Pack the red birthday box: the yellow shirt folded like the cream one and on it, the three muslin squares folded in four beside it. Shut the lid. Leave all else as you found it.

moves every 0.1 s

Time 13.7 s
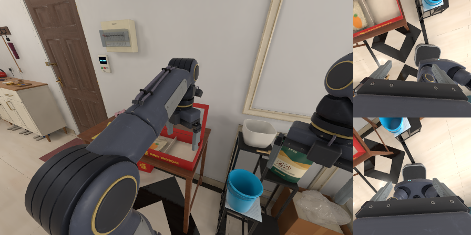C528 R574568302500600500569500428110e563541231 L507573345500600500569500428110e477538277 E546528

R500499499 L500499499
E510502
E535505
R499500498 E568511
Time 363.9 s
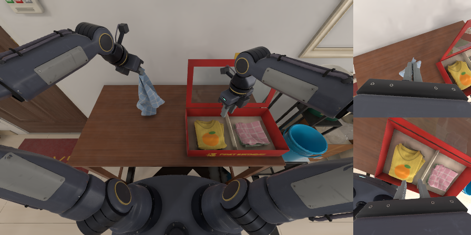C554 R555611336500600500587500550030e591538268 L463587375525580554591500458002e415539272 E500554

L489477483504489498500
L490478483503489499500
L491480483503489500500
L491482484503490500500
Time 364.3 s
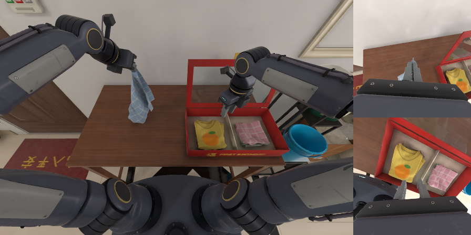C554 R555611336501600500587500550030e591539268 L459578368517577562596500474002e422534258 E500554

L492483485503491499500
L493484486503492499500
L494486486502492500500
L494487487502493500500
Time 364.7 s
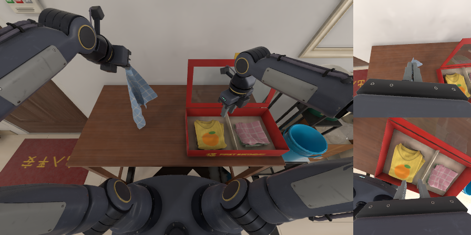C554 R555611336501600500587500550030e591539269 L456572363509574567599500486002e429533248 E500554

L495487488502494500500
L496488489502494500500
L496489489502494500500
L496490490502494500500
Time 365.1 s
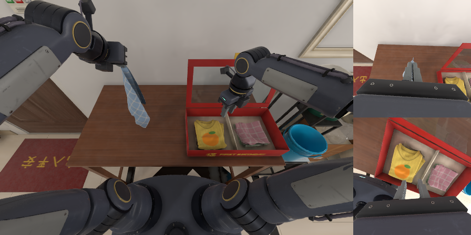C554 R555611336501600500587500550030e591539269 L454567359504572569600500494002e434532242 E500554

L496491491502495499500e512499488
L498494494501497500500
L499498497
hold
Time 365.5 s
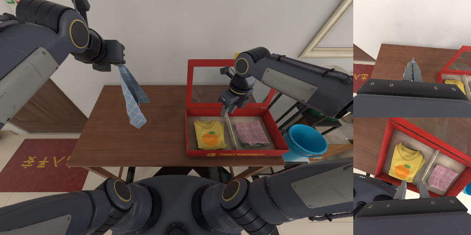C554 R555611336501600500587500550030e591539269 L453565356500571571600501500002e437532238 E500554

hold
hold
hold
hold
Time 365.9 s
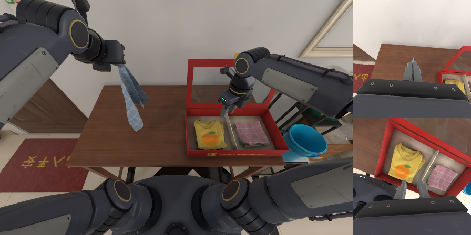C554 R555611336501600500587500550030e591539269 L453565356500571571600501500002e437532238 E500554

hold
hold
hold
hold
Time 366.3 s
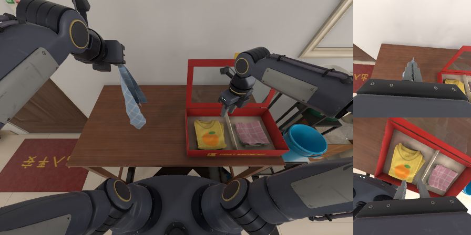C554 R555611336501600500587500550030e591539269 L453565356500571571600501500002e437532238 E500554

hold
hold
hold
hold
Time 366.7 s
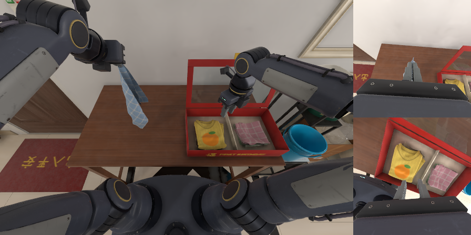C554 R555611336501600500587500550030e591539269 L453565356500571571600501500002e437532238 E500554

hold
hold
hold
hold
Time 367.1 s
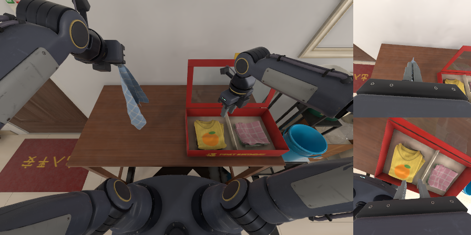C554 R555611336501600500587500550030e591539269 L453565356500571571600501500002e437532238 E500554

hold
hold
hold
hold
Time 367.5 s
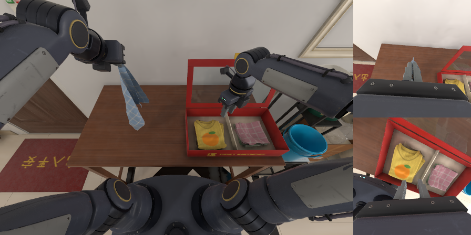C554 R555611336501600500587500550030e591539269 L453565356500571571600501500002e437532238 E500554

hold
hold
hold
hold
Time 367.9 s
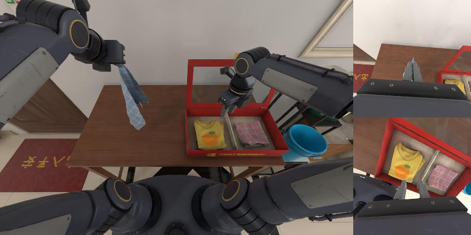C554 R555611336501600500587500550030e591539269 L453565356500571571600501500002e437532238 E500554

hold
hold
hold
hold
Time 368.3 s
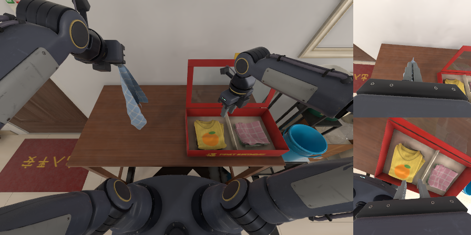C554 R555611336501600500587500550030e591539269 L453565356500571571600501500002e437532238 E500554

hold
hold
hold
hold
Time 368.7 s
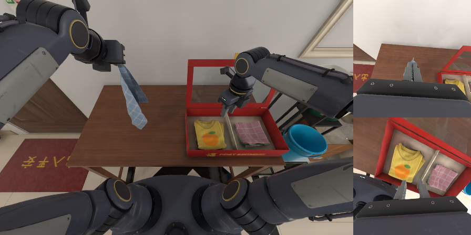C554 R555611336501600500587500550030e591539269 L453565356500571571600501500002e437532238 E500554

hold
hold
hold
hold
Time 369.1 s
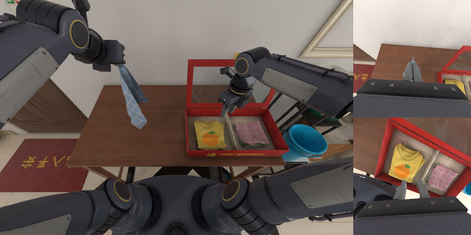C554 R555611336501600500587500550030e591539269 L453565356500571571600501500002e437532238 E500554

hold
hold
hold
hold
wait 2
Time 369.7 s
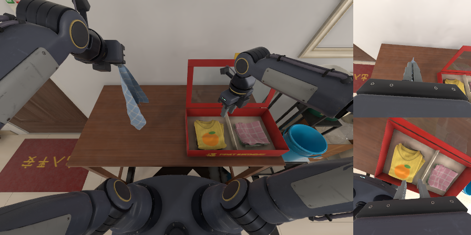C554 R555611336501600500587500550030e591539269 L453565356500571571600501500002e437532238 E500554

R496499500501498502500
R493499500501496503500
R491500501501495504500
R490500501501495505500
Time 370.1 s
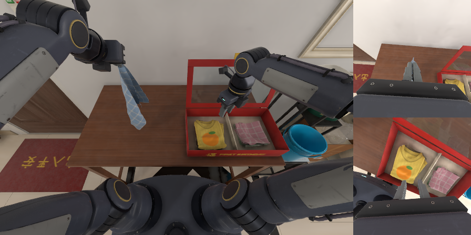C554 R553611337497600501584502554030e591539269 L453565356500571571600501500002e437532238 E500554

R489499501501494506500
R488499501502494506500
R486499502502493506500
R485499502502492507500
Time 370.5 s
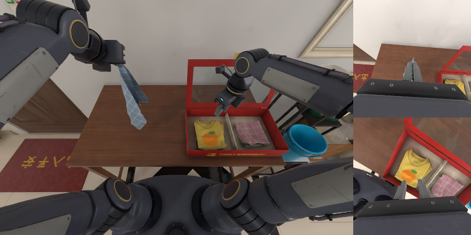C554 R547611338488599502578508562030e592539269 L453565356500571571600501500002e437532238 E500554

R483500503502491508500
R482500503502491508500
R480499504503490509500
R478499504503489510500
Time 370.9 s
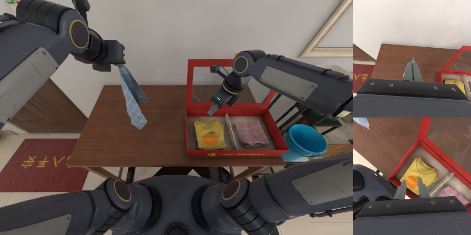C554 R541611339477597502569514571030e594541272 L453565356500571571600501500002e437532238 E500554

R476500504503488511500
R476500505503487512500
R475499505504487512500e514515518
R475500506506488512500
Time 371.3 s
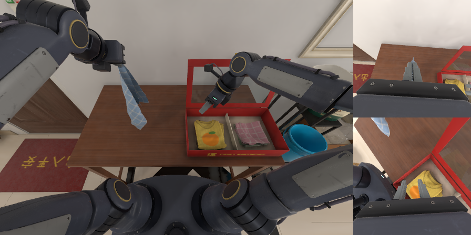C554 R529611342459591501550522584030e599546279 L453565356500571571600501500002e437532238 E500554

R475501506507489512500
R475501506507490512500
R475502506508490513500
R476503507508490512500
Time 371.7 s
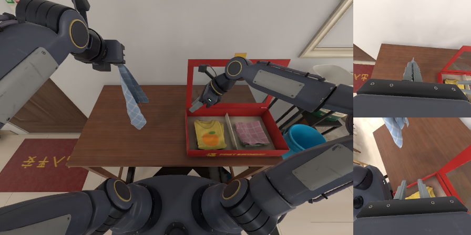C554 R518612345443582502531519593030e604553286 L453565356500571571600501500002e437532238 E500554

R476504507507490511500
R475504507507491511500
R476504506507492511500
R477503505506492510500
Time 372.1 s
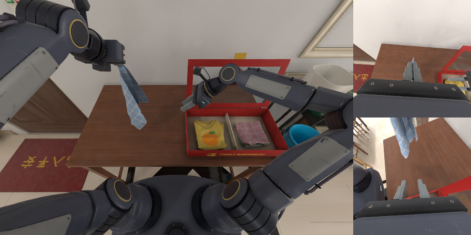C554 R508614348430571501515513598030e607562296 L453565356500571571600501500002e437532238 E500554

R477504505506494509500
R477504506506495508500
R478504504505496507500
R479504504504497507500
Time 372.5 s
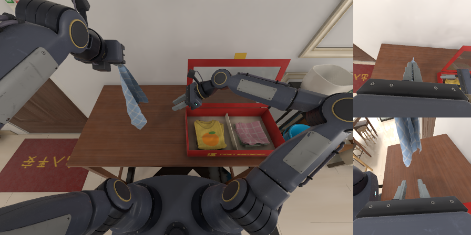C554 R498616351422562500505507600030e607570305 L453565356500571571600501500002e437532238 E500554

R479504504504497507500
R480504504504498506500
R481504503504498505500
R484503502503498504500
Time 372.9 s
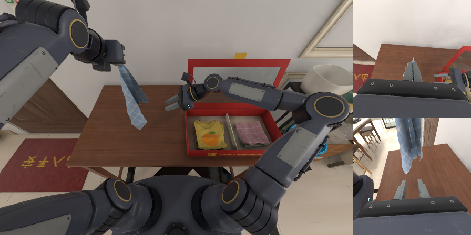C554 R490618353417556500502502600030e605576312 L453565356500571571600501500002e437532238 E500554

R491502501502499503500
R497500500
hold
hold
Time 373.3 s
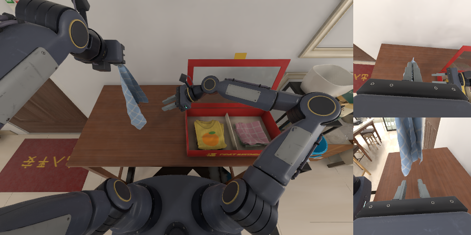C554 R487618353415553500500500600030e604578314 L453565356500571571600501500002e437532238 E500554

hold
R500500499
hold
R501500499
hold
R500500499
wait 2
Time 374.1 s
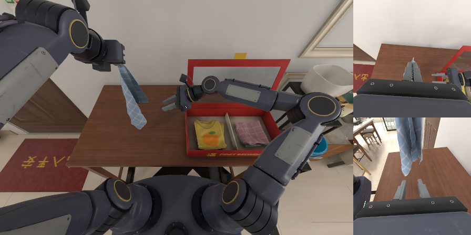C554 R487619353415553500500500600030e604578314 L453565356500571571600501500002e437532238 E500554

R498499498500501502496
R496499498500504504500
R494499498501506505500
R493499497501507506500
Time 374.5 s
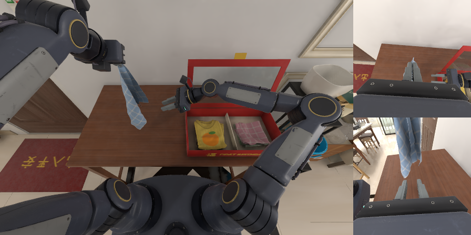C554 R486619353413549505505500600026e605579313 L453565356500571571600501500002e437532238 E500554

R491499497501508507500
R489499497501509509500
R486499498502510510500
R484499498502512511500
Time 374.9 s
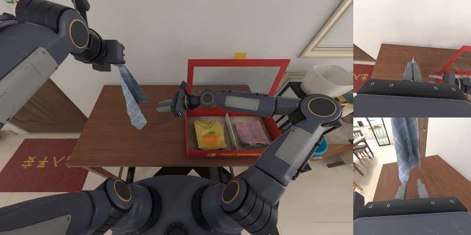C554 R481619352409537517518500598026e605580314 L453565356500571571600501500002e437532238 E500554

R483499499503512511500
R482499499504513510500
R482500500504512509500
R483499501503511508500
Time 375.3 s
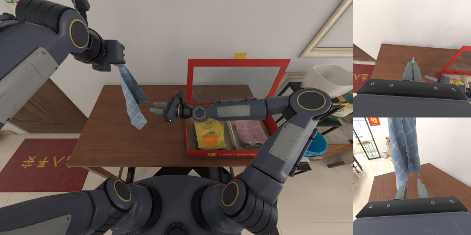C554 R474619352409524533534499594026e598577318 L453565356500571571600501500002e437532238 E500554

R485499501503510507500
R487499501503508506500e477496512
R490500501502506505500e481500511
R492500501502505504500e485502509
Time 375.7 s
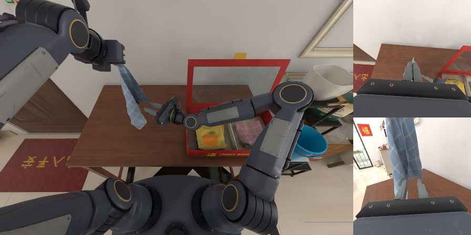C554 R468619353412513546546500589026e589576323 L453565356500571571600501500002e437532238 E500554

Re491502505
R499499499500501500500
R500499499
hold
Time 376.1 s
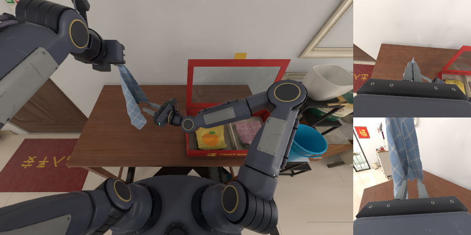C554 R466619353413511549549500587026e586576324 L453565356500571571600501500002e437532238 E500554

hold
R498499501
R495500502
R492501503
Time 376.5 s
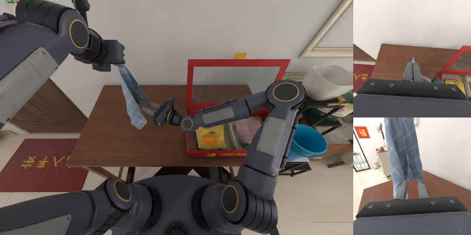C554 R465619354413511549549500587026e585576325 L453565356500571571600501500002e437532238 E500554

R490501505
R489500507
R487500507
R488501506500501501500
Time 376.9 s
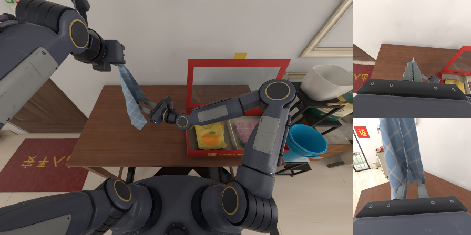C554 R461620357414511549549500587026e581577327 L453565356500571571600501500002e437532238 E500554

R489501505
R492500504
R494500502
hold
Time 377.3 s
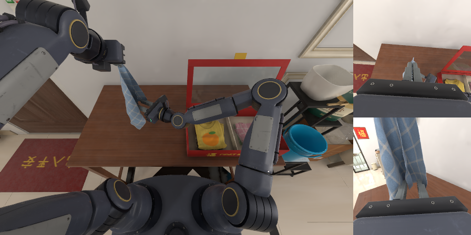C554 R457620359414510550550500587026e577578329 L453565356500571571600500500002e437532238 E500554

hold
hold
hold
hold
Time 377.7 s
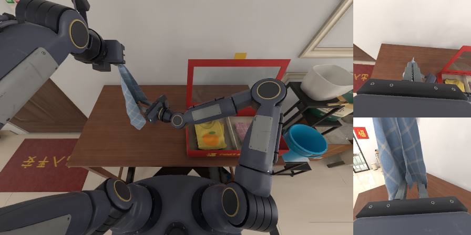C554 R456620359414510550550500587026e576578329 L453565356500571571600500500002e437532238 E500554

hold
R500498499
hold
hold
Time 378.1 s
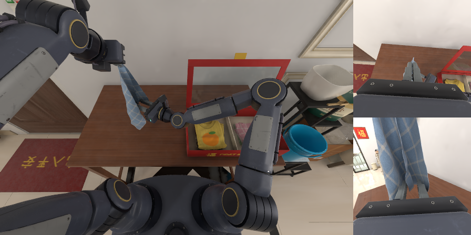C554 R456620359414510550550500587026e576578329 L453565356500571571600500500002e437532238 E500554

hold
hold
hold
hold
R500500500501500500491
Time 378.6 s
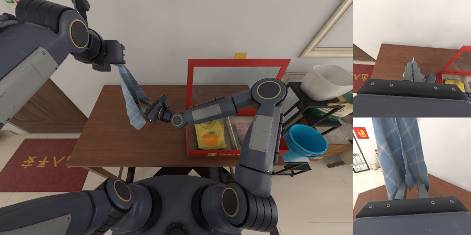C554 R456620359414510550550500587026e576578329 L453565356500571571600500500002e437532238 E500554

R499500500
R499499500
R499499500
R499499500
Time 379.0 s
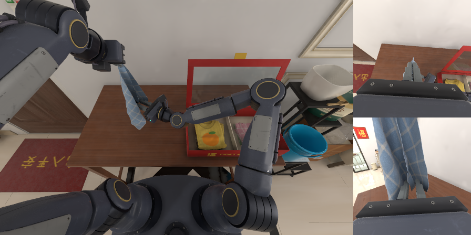C554 R456620359414510550550500587017e576578330 L453565356500571571600500500002e437532238 E500554

R499499500500500500492
R499499500
R500499499500500500497
hold
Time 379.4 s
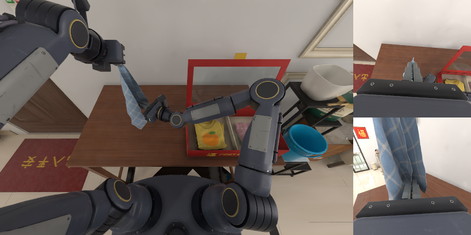C554 R455620360414510550550500587002e576578330 L453565356500571571600500500002e437532238 E500554

R501499499500500500497
hold
hold
hold
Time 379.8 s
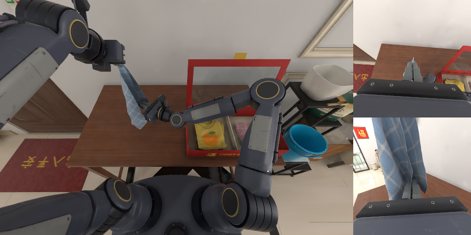C554 R456620360414510550550500587002e576578330 L453565356500571571600500500002e437532238 E500554

hold
hold
hold
hold
hold
